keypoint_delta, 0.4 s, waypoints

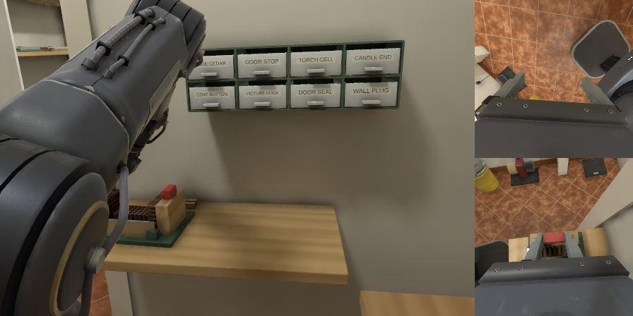R -331 294 799, -61 78 13, 21 0 98, 39. L -601 142 479, -1 100 9, 63 8 -78, 110. Camera 395, -1 29 96, 100 4 0

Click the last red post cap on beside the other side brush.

R499505500505502513499502485 L500500501500500500500500500
